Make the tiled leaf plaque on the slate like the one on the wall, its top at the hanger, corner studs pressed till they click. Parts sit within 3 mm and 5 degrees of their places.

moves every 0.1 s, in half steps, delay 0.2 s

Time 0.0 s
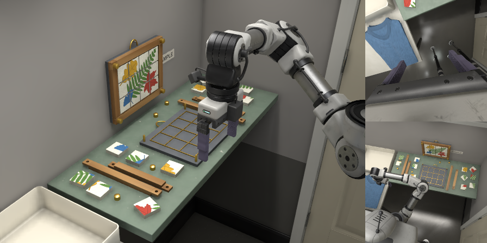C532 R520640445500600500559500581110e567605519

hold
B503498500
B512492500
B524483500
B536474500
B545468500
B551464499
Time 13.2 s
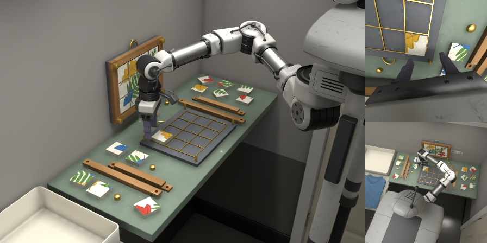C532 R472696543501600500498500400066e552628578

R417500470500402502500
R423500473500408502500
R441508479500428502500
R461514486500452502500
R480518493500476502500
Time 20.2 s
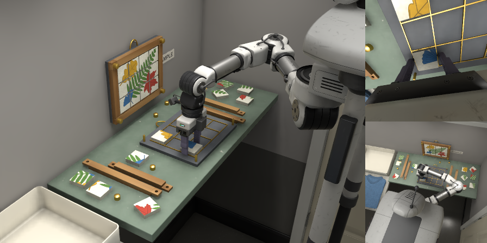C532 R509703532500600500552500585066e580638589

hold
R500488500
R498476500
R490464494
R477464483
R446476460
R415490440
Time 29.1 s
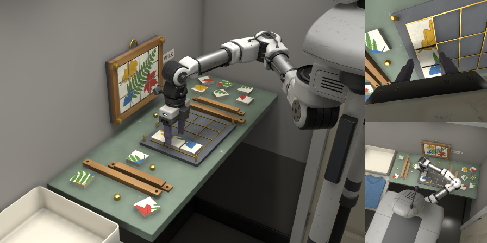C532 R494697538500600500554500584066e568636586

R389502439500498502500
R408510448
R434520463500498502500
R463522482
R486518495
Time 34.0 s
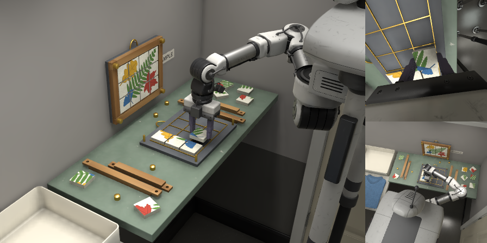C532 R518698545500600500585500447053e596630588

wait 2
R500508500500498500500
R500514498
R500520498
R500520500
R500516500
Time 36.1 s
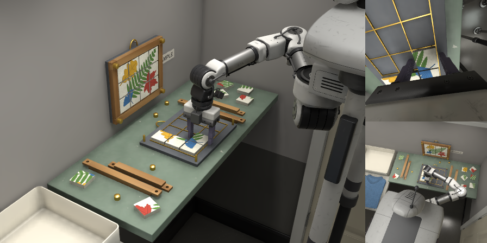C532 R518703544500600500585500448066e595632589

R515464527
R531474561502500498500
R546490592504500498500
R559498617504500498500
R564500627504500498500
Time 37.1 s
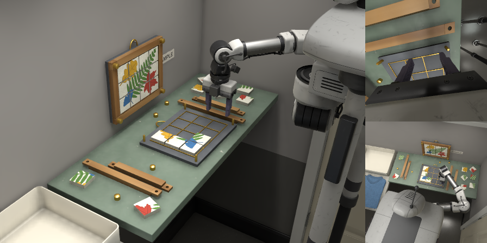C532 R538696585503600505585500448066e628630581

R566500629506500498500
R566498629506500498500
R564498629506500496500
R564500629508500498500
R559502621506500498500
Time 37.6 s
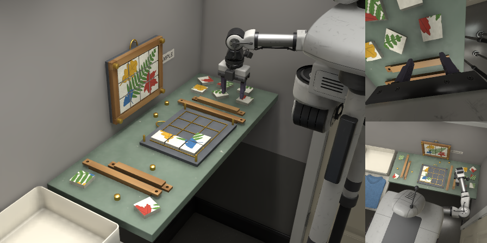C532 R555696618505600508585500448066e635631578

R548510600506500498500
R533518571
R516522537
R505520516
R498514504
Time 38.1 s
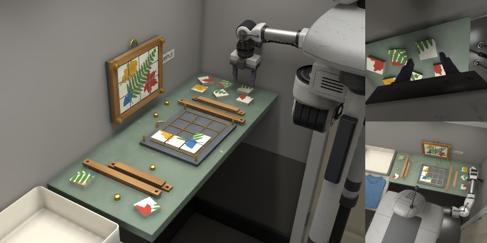C532 R568698643507599511585500448066e634634579

R498508500
R498504498
hold
hold
hold
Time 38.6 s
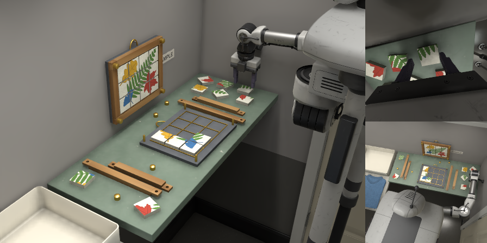C532 R568701644507599512585500448066e634635579

R500500500
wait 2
R506502496
R512502493
R512508495
R506514500
R500522500
R500522500
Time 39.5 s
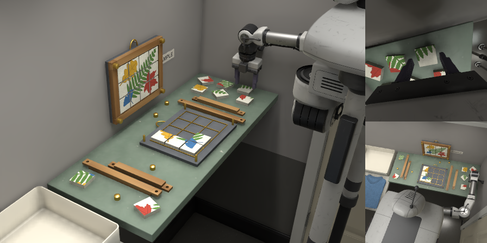C532 R570702643507599512585500448066e635636579

R500518500
R500510500
R500504500
hold
R500500500500500500477
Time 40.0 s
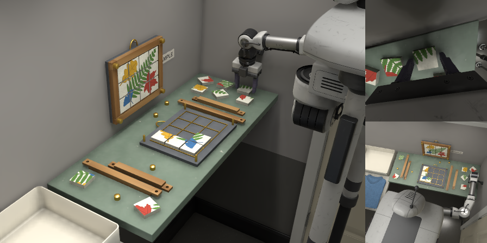C532 R570706643507599512585500448066e635638579

hold
hold
hold
hold
hold
hold
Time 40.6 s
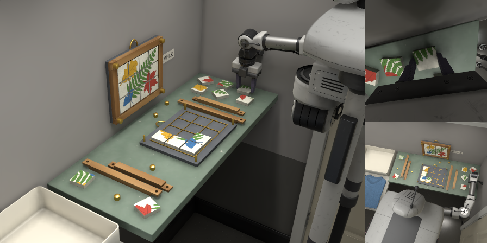C532 R570706643507599512585500448053e635638579

hold
R500488500
R500472498
R489450488500508500500
R475438475500516500500
R448450448500532500500e480476507
R425474423498548498500
R408494404498560498500
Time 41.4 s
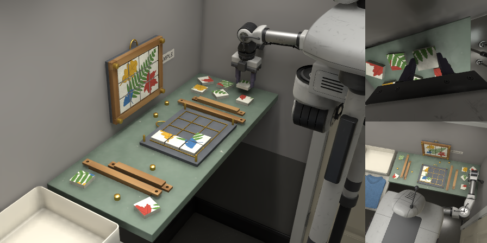C532 R566696639508599512581500441053e634632579

R401498398498564498500
R399500396498566500500
R399500398498568500500
R399500398500568500500
R399500396500568500500
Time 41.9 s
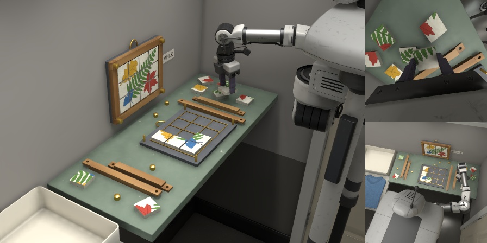C532 R540694612514599505534500406053e619628584

R399500396500566500500
R399500398498566500500
R399500398498566500500
R404500402498566500500e410502504
R418506416500556500500e422508501
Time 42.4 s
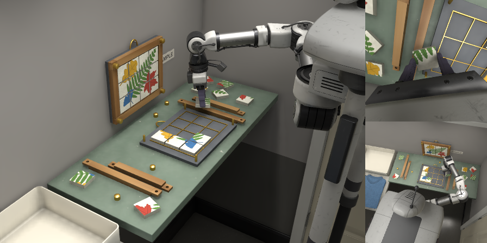C532 R514694586514599497477500403053e596626588

R437512437500542500500
R462514464500526500500
R483514485
R496510496
R500508500
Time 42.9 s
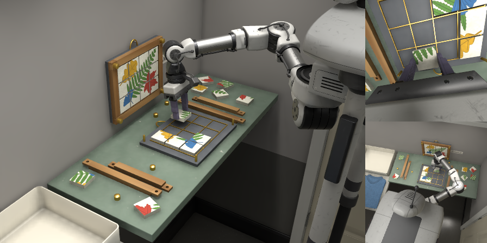C532 R501697572513599492448500415053e582628588

hold
hold
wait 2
R500500500
hold
hold
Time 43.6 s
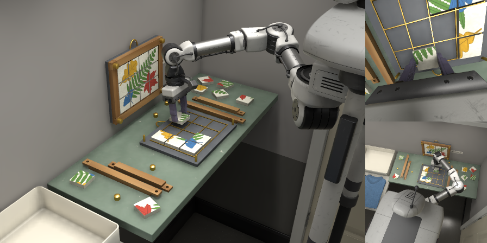C532 R500698572512599492448500415053e582629588

R502506500500502500500
R504514502
R504520502
R502520500
R500514500
R500508500
R500504500
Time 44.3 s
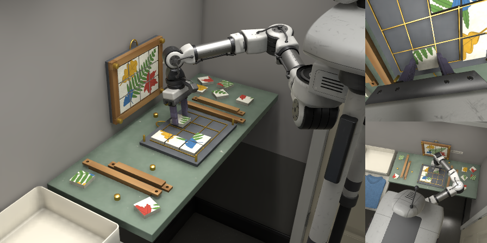C532 R501702572512599492447500415053e583631588

hold
hold
R500500500500500500513
hold
hold
hold
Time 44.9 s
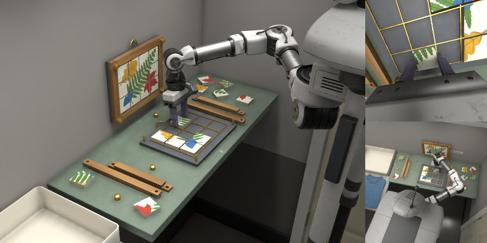C532 R501703572512599493447500415053e583631588

hold
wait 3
R500490500
R502480502
R506468510500502502500
R515466521500506502500
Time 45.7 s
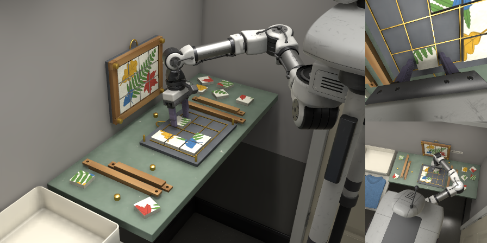C532 R501701572512599492447500415066e583630588

R532476547502516502500
R549490574502524504500
R566498597504530504500
R573500609504534506500
R575500611506534506500
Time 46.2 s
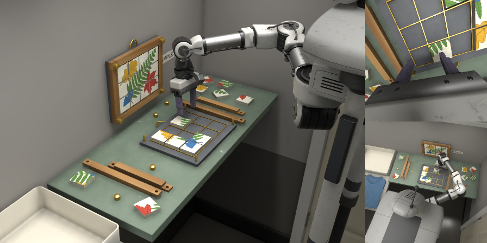C532 R511696586508599493435500424066e596627588

R575500613506534504500
R575500613506534504500
R575500613506536504500
R575502609506534504500
R569502601506532504500
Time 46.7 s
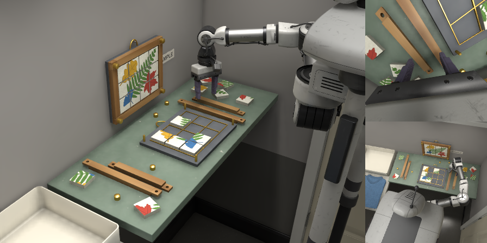C532 R530696615502600496415500448066e613627586

R554512580506524502500
R536520554504518502500
R519522529
R507516512
R500512502
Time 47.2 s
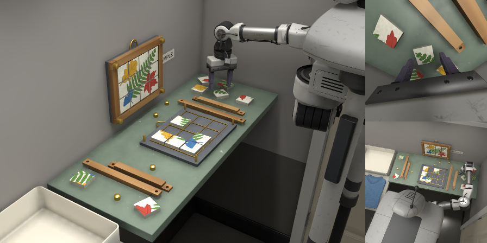C532 R542699633500600499406499465066e618630585

R498508498
hold
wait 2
R500502500
hold
hold
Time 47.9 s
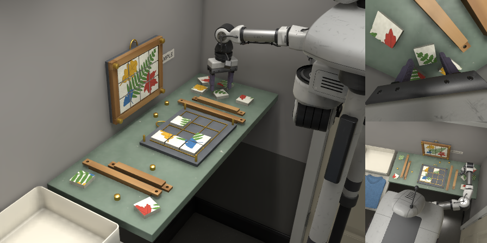C532 R542701633500600499406499465066e618631585

hold
R500508500
R500518500
R500526498
R500524500
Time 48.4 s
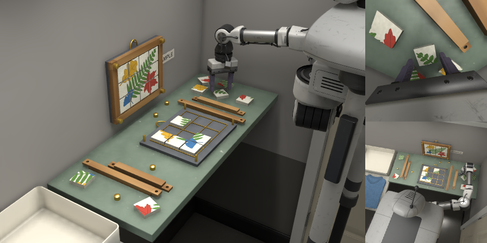C532 R542703633500600499406499465066e618632585

R502518500
R500512500
hold
hold
R500500500
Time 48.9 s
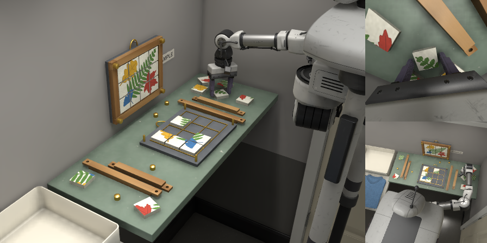C532 R542707633500600499406499465066e618634585

R500500500500500500477
hold
hold
hold
hold
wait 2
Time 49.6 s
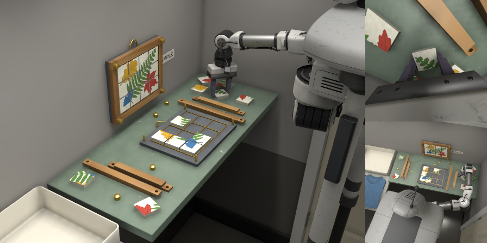C532 R542707633500600499406499465053e618634585

hold
R500488500
R500474498
R496450492502492500500
R489436484502478500500
R477446467500454500500
R466470449500432498500
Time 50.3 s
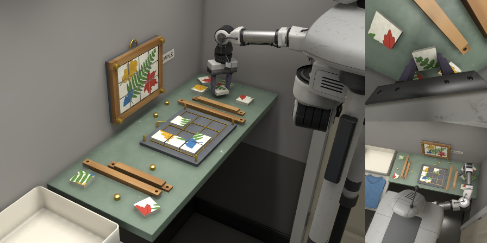C532 R541698631500600500409500459053e618629584

R455490436500416498500
R451496430500408500500
R451500426500404502500
R451500428500404502500
R451500428500404500500
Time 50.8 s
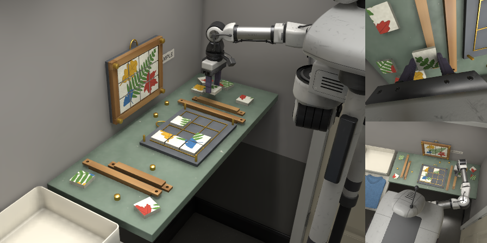C532 R529694614500600500467500406053e615628585

R451500428500404500500
R451500428500404500500
R449500428500404500500
R449500428500406500500
R453500432500410500500
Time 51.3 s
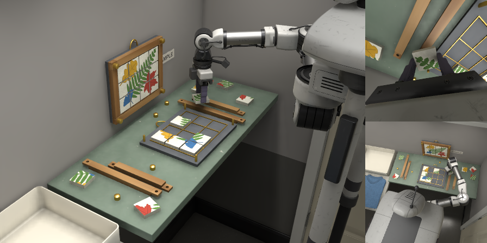C532 R518694597501600500541500409053e607630587

R461506444500426502500
R472512459500444502500
R485514477498468500500
R494512490
R498510500500498500500
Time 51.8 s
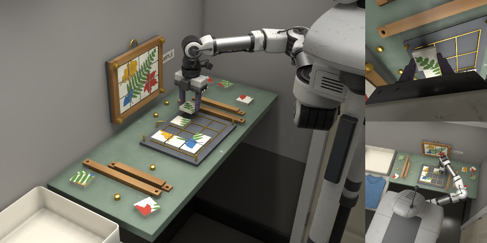C532 R509697584500600500585500447053e599632589

R500508500
hold
R500502500
hold
hold
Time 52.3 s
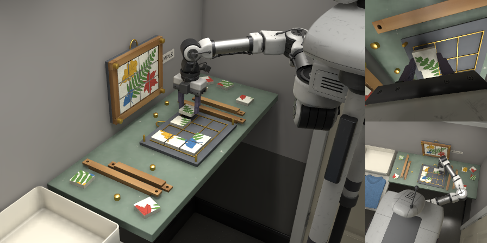C532 R509698584500600500585500447053e599633589

hold
R500508500
R502516502500502500500
R502522502e500518502
R500522500
R500518500
R500510500
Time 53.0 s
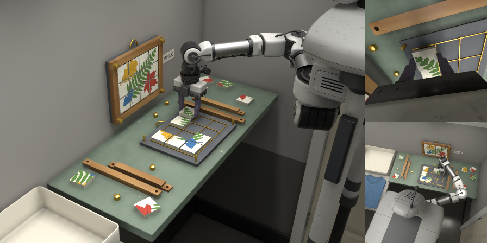C532 R509702585500600500584500447053e599636589

R500504500
hold
hold
R500500500500500500513
hold
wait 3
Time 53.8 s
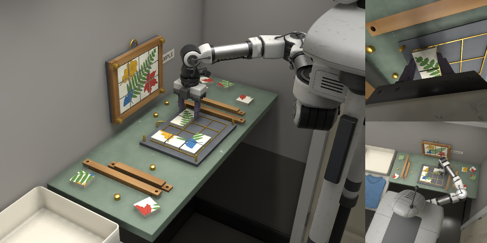C532 R509703585501600500585500447057e599637589

hold
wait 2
R500488500
R502476502
R505466514500496500500
R507466530502490500500
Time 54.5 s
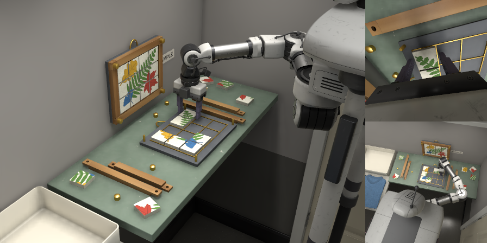C532 R509701585500600500585500447066e599636589

R517476565504478498500
R524490601504466498500
R532500629506456498500
R534502637508452500500
R536500641508452500500
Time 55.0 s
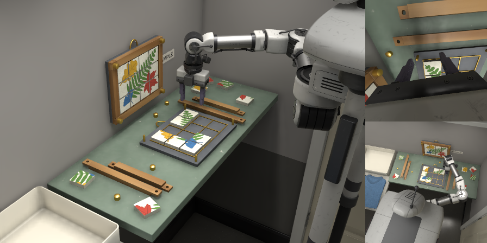C532 R514696604501600503594500467066e602634589

R536500643508452500500
R534500643510450500500
R534500643510450502500
R534500641510452502500
R532502635510454502500
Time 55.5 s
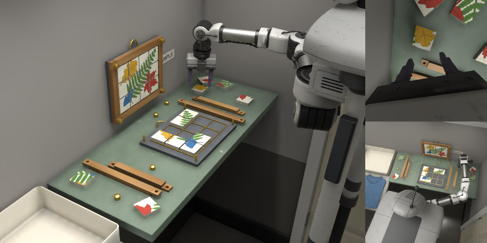C532 R523696639499600509600500509066e602637589

R525512609508462502500
R517520577506474502500
R510522542504486500500
R501520518
R498514504502498500500
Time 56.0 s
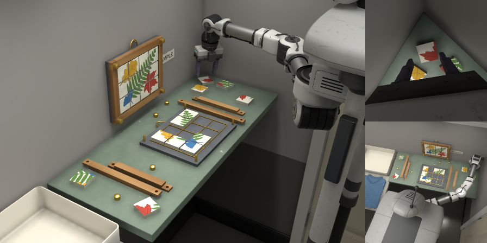C532 R529699663495599513593500537066e594641590

R498510500
hold
R500502500
hold
hold
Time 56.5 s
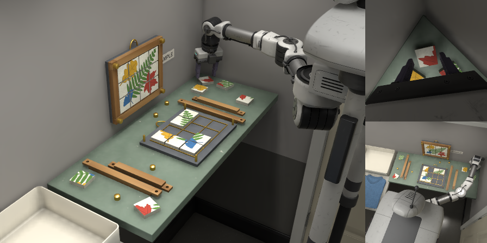C532 R529701664495599513593500537066e594642590

hold
R502508500
R504516498
R504522500
R500520500
R500516500
R500512498
